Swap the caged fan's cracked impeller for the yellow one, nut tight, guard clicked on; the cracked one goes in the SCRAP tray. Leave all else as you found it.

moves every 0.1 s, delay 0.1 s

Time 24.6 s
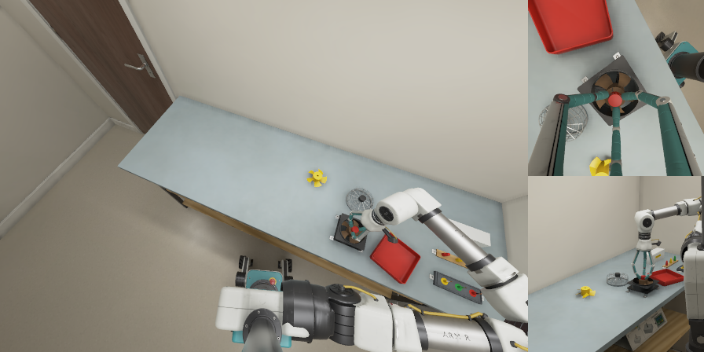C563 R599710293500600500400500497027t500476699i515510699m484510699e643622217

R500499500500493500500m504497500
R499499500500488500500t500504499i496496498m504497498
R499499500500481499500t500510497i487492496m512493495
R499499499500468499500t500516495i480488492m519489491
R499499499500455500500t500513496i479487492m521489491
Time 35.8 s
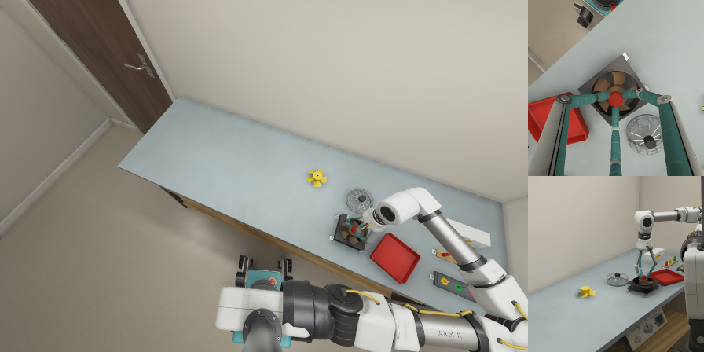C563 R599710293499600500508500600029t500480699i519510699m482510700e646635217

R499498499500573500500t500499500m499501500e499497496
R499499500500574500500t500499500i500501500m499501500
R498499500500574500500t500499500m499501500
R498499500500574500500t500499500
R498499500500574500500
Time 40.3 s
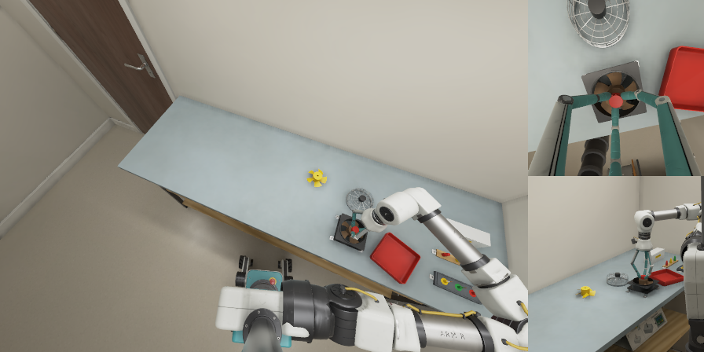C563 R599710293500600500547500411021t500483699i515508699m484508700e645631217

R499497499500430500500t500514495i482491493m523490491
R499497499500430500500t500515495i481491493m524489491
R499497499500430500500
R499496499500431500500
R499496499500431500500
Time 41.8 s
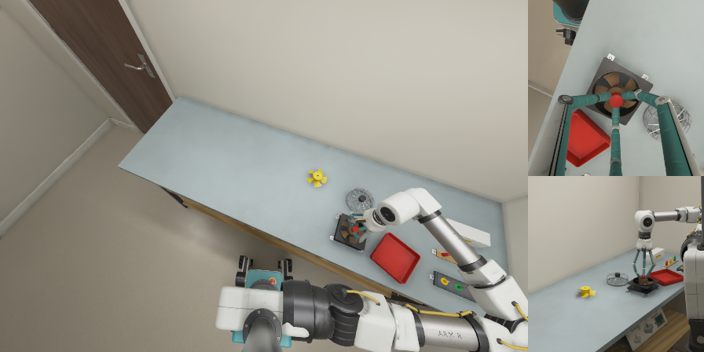C563 R599710293499600500541500591021t500484699i515508699m485508700e646636217

R500497500500498499500
R500496500500482499500
R500496500500464499500
R500496500500450500500
R500496500500446500500
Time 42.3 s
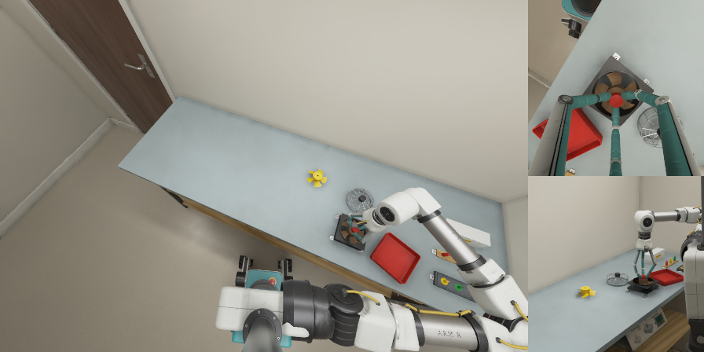C563 R599710293500600500519500598021t500484699i515509699m485508699e646637217

R500496500500459500500
hold
hold
hold
hold
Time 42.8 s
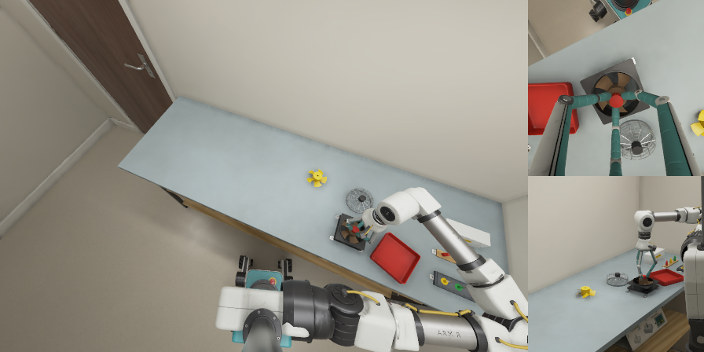C563 R599710293499600499476500597021t500484698i515509699m485508699e646637218

hold
R499497500t500511497i484494495m517491494
R499498500501503500500t500504499i495498498m506497498
R499499500501507500500t500499500i501500500m499500500
R499499500500515500500t500499500i501501500m499501500
R499499500500530499500t500498500i501501500m499501500
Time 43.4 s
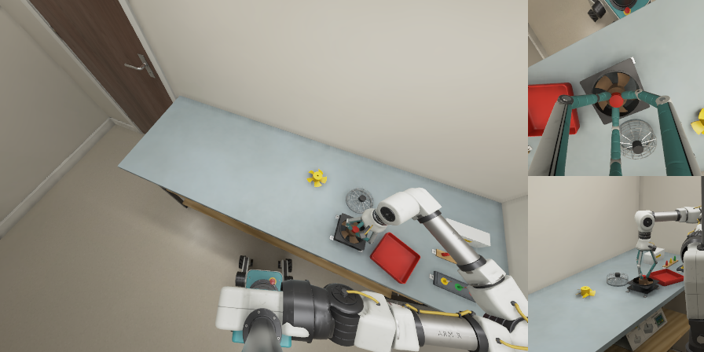C563 R599710293499600500480500598024t500482699i517509699m483509700e646637217

R499499501500545499500t500498500i501502500m498501500
R499499500500556500500t500496500i502503500m497502500
R498498499500561500500
R499498499500563500500i502501500m498501500
R498498500500563500500
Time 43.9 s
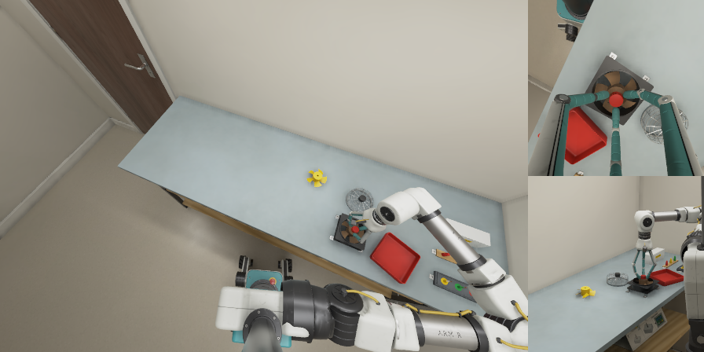C563 R599710293500600500543500590032t500478699i519512700m480511700e646636218

R498499500500563500500t500499501i501500500m499501500
R498499500500564500500
R499499499500564500500t500499500
R499498499500561500500
R499498499500544499500
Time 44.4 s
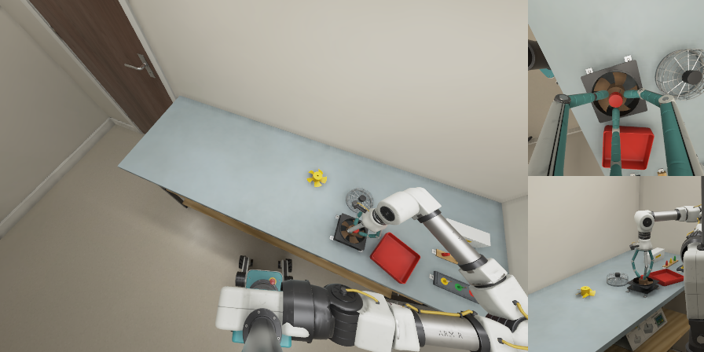C563 R599710293500600500597500526035t500477700i520512700m479512700e646635218

R498498500500526499500
R498499500
hold
hold
hold
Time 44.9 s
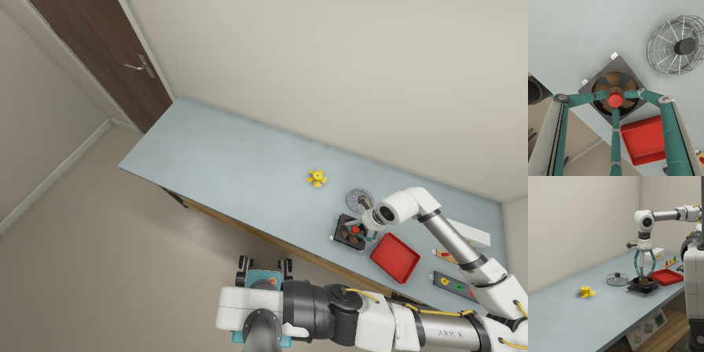C563 R599710293500600500600500495035t500476699i520512700m479512700e645634218

R498498499500499500500t500502500i498498500m503498499
R498498499500497500500t500504500i496497500m505497499
R498498499500495500500t500504500i496497500m505497500
R499498500501492500500t500504500i495497500m504498500
R499497500500487500500t500504500i495497500m504498500
R499497500500481500500t500501500i499500500m501500500
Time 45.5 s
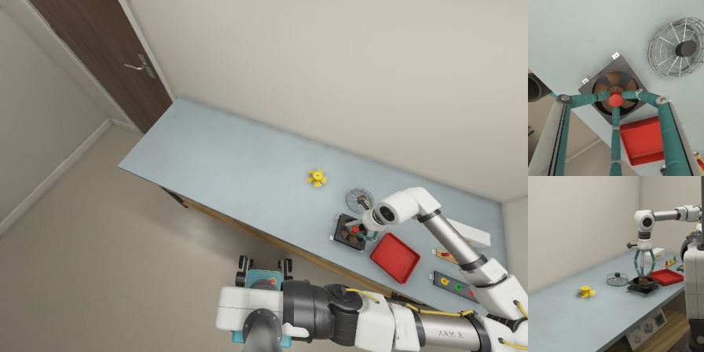C563 R599710293500600500600500499025t500481699i516509700m484509700e645634218

R498497500500468500500t500506498i493495497m508496497
R498497499500456500500t500512496i485490493m515491494
R498497499500447500500t500517494i480486491m521488491
R498497499500442500500
R498497499500439500500i481486491
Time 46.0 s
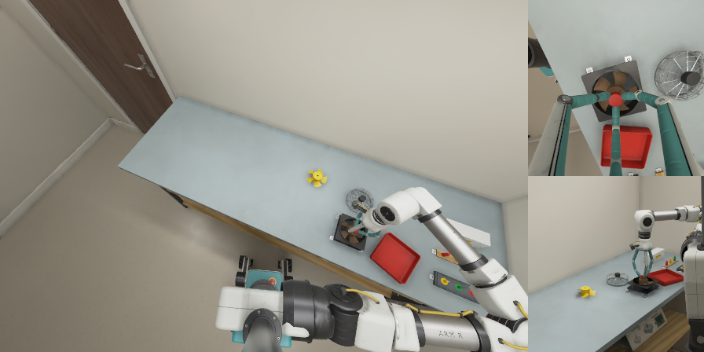C563 R599709293500600500590500543021t500482699i514509699m486508699e645634217

R498497499500441500500
R498497499500457500500t500515495i481485491m519488492
R498498500500475500500
R499499500
hold
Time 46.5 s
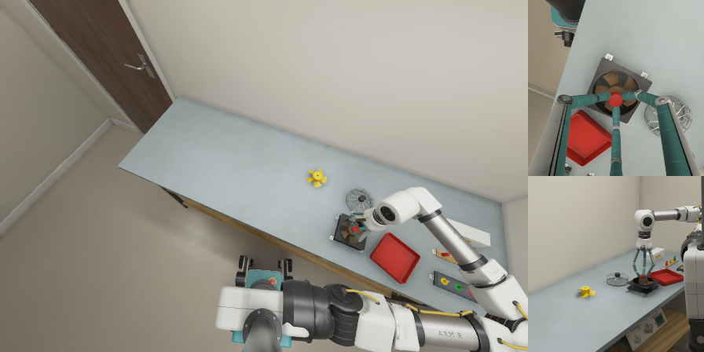C563 R599709293500600500544500590021t500483699i514509699m486509699e646635218

hold
hold
R498492500
R495485501
R484480507m517487493
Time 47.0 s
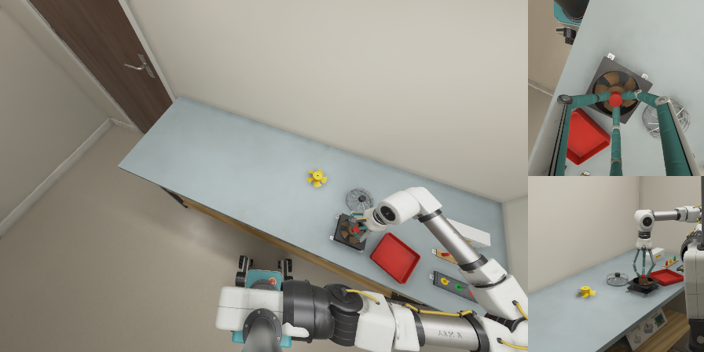C563 R599709293500600500541500591021t500482699i514509699m487509699e646635218

R471480513
R458485520e503581572
R450491525e493576586
R444496528e485553588
R441500529i482486492e480529582
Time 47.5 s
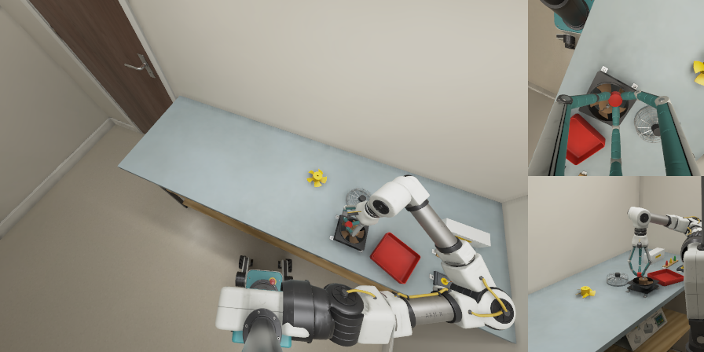C563 R589703298499600500541500591021t500482699i514508699m486508699e646657237

R445513526e482510563
R454528522e487500541
R469542513e495500515
R483550506e501505496
R493548501
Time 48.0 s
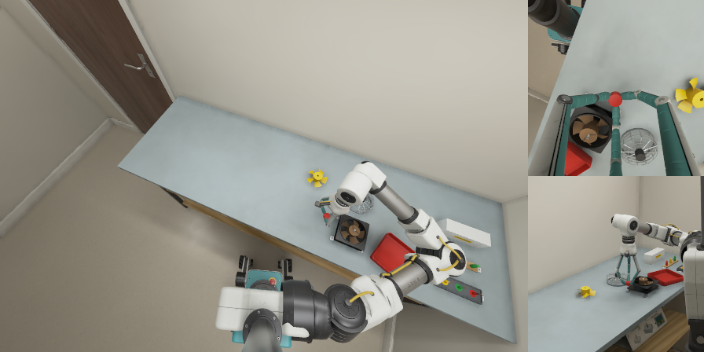C563 R571708307500600499541500591021t500482699i514508699m486508699e640664263

R497540499i483485492
R498528499
R499519499
R499511499
hold
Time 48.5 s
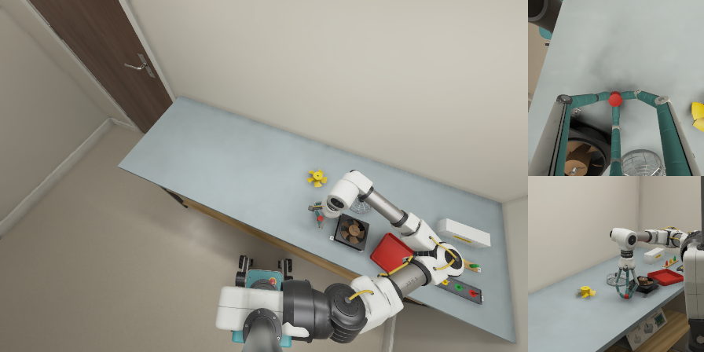C563 R568725309500600500541500591021t500482699i515508699m487508699e640668260

hold
Ri482486492m516487493
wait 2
Rt500510497i489491496m510492496
R499499499t500502500i498498500m502499500
Rt500499500i501500500m499500500
R499498499t500499500i501501500m499501500
Rt500498500i501501500m498501500
R499497500t500498500i502501500m498501500
R499490500t500492500i508504500m492504500
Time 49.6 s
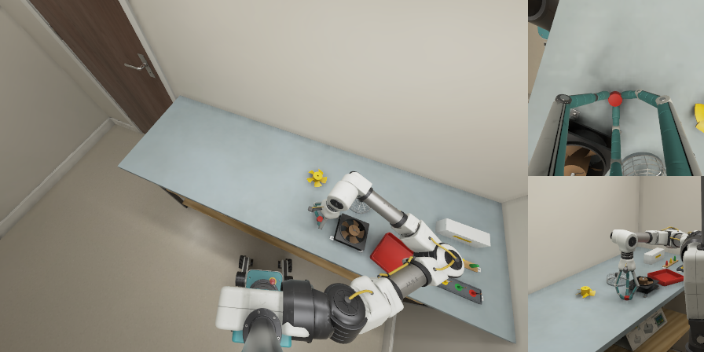C563 R568727309500600500541500591025t500479699i516509700m485509699e640668260

R499479500t500487500i512507500m488507500
R499464499i511507500m488507500
R500451498
R507444494
R517445489i501501500
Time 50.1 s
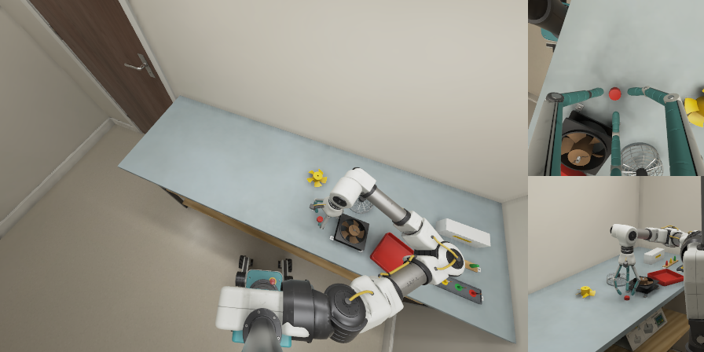C563 R568718309500600500541500591055t500465699i529517700m471517699e640666262

R532457482
R545472475
R554485470
R558495468
R555505470
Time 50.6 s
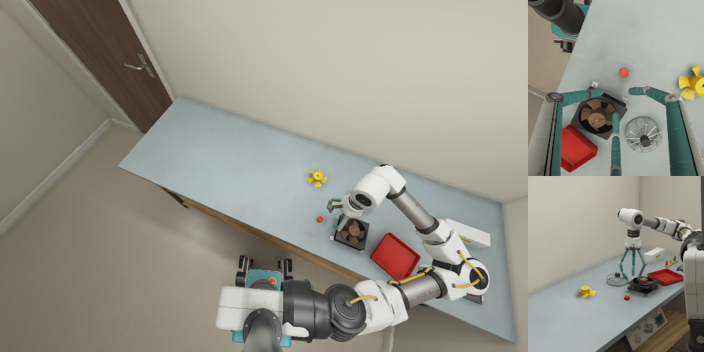C563 R581702302500600500541500591056t500465699i530517700m470517699e645657247

R548514474
R533521482
R518525489
R507525495
R501523498
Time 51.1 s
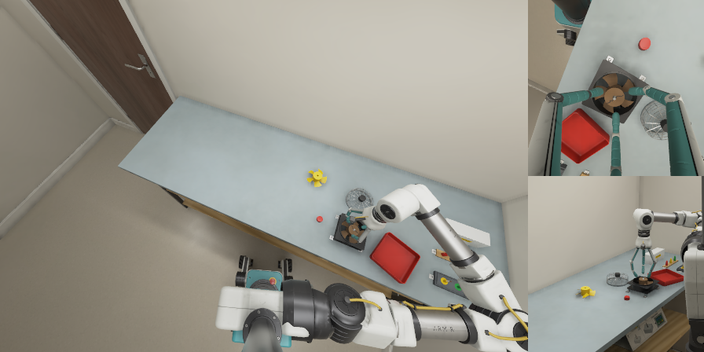C563 R598708294500600500541500591056t500465699i530517700m470517699e647644221

R500515499
R499508499
hold
hold
hold
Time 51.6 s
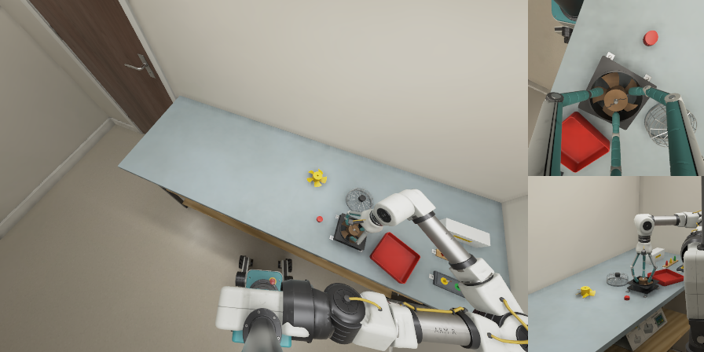C563 R599714293500600500541500591056t500465699i530517700m470517699e647644219

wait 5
Rt500505500i495497500m504498500
hold
Rt500505500m504498500
R499499499t500505500i495497500m504498500
Rm504498500
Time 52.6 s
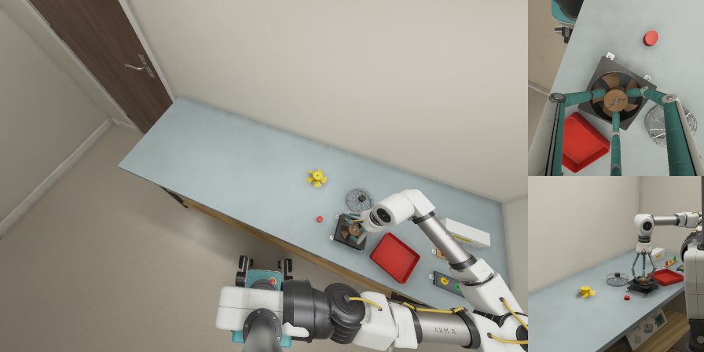C563 R599714293500600500541500591047t500470699i526515700m474515699e647644219

Rt500505500i495497500m504498500
Rt500499500i500500499m504498500
Rt500504499i494497498m504497499
Rt500509497i488493496m510494497
Rt500515496i481489495m516491495
R499494499i481489494m517491494
R499485500e500501498
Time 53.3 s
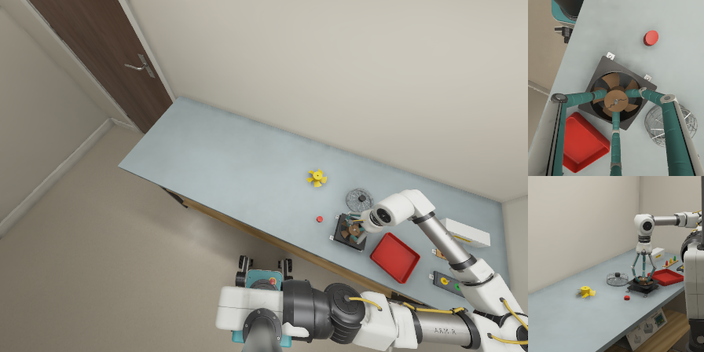C563 R599714293500600500541500591039t500474699i522513699m478513699e647643218

R499475500i482490494m516490494e500501499
R499468499500501500500m516490495e500502500
R502463498500503500500
R506461495500504500500
R517465488500505500500
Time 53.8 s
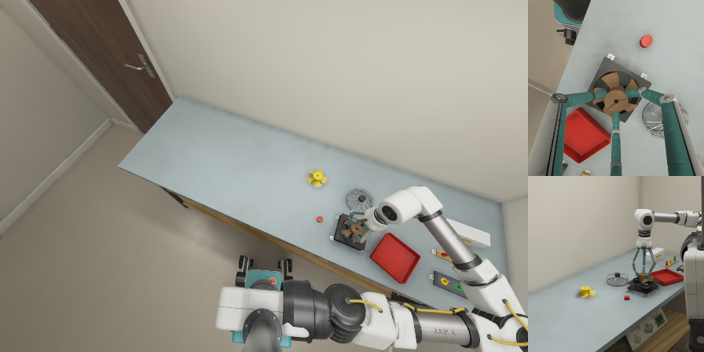C563 R599706293500600500542500591038t500474699i523512699m478513699e647644219

R532474478500506500500
R545484470500506500500e485474437
R554492464500507499500e479473430
R558496462500507499500e476478432
R560498461500507499500i481492495
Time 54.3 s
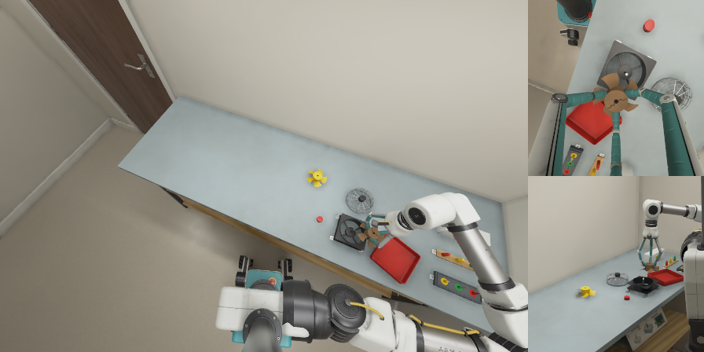C563 R612697285499600500549500587038t500474699i522512699m478513699e643637203

R559500462500506500500
R557504463500506500500
R549515467500506499500
R537531475500506499500
R523539483500505499500i483490494m517490494
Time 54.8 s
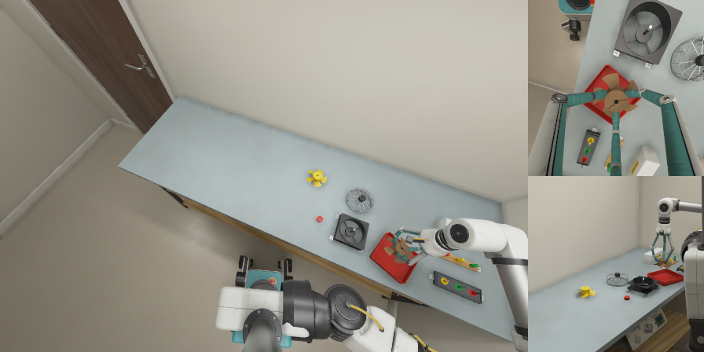C563 R636698272499600500556500583038t500474699i522513700m478513699e634631182

R511538491500504499500
R504528496
hold
hold
R498501500
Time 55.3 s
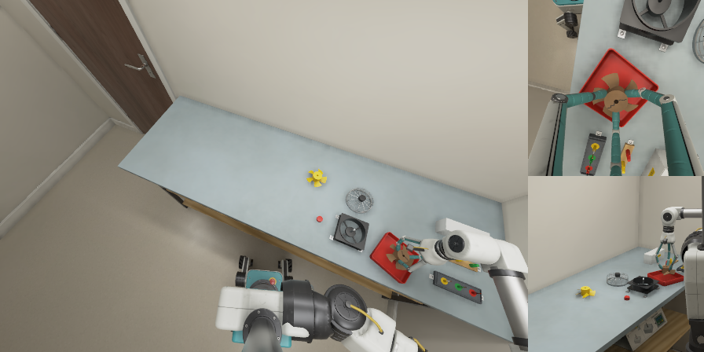C563 R642711268500600500560500580038t500474699i522512699m478513699e631631179

hold
hold
hold
R499505499
R499511499e502506501
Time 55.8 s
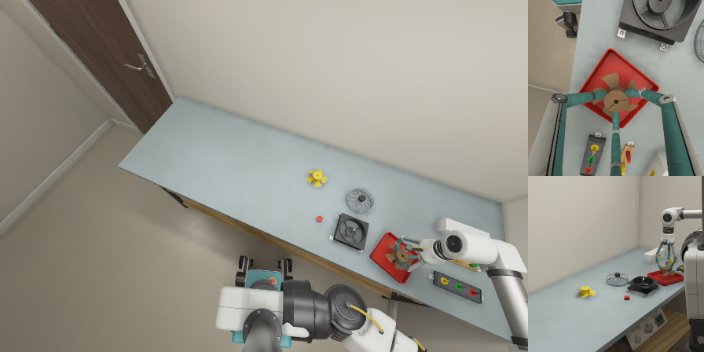C563 R642712268500600500560500580038t500474699i522512699m478513699e632631179

R499517499
R499519500
R498517500
R499513500
R499507499
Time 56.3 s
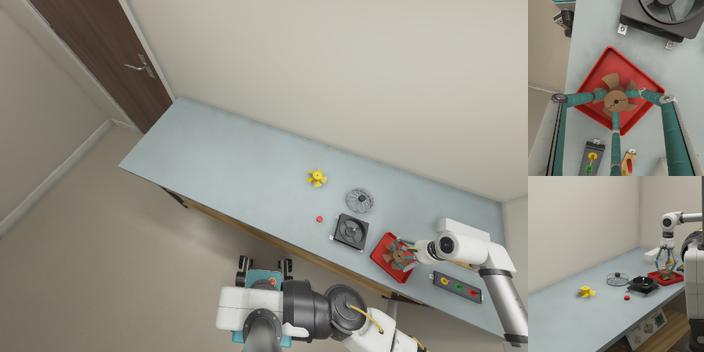C563 R642719268500600500560500580038t500474699i522512699m478513699e632632180

R499503499
hold
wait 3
Rt500506499i491496498m509495498
R499498500t500499500i500500501m500500501
Ri501500500m499500500
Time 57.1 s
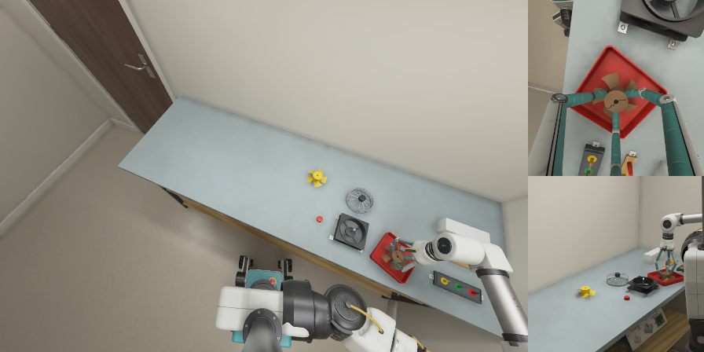C563 R642720268500600500560500580039t500474699i522513699m477513699e633632180

Rt500499500i501501500m499501500
Rt500499500i501501499m499501499
R499497499t500498500i502501500m498501500
R499489499t500493500i507504500m494503500
R498479500
R497464502m496503500
